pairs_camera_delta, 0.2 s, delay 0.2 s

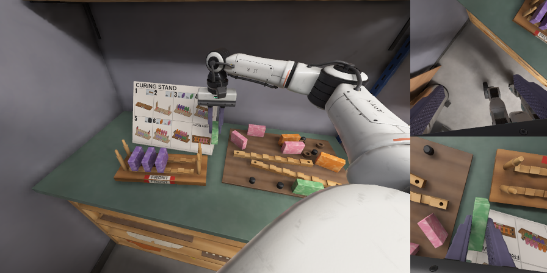R 40 -27 627, 0 77 64, -100 -5 6, 24. L -415 24 177, 0 77 64, 81 -38 45, 128. Base. Head -36 40. Camera 537, 0 -77 -64

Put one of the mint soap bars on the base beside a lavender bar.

R: position x=-95 y=-2 z=-10 rotation rx=+0.5 ry=-0.4 rz=-0.3 grip=-24 | L: position x=+0 y=+0 z=+0 rotation rx=+0.0 ry=+0.0 rz=+0.0 | base forward=+0 left=+0 turn_left=+0.0
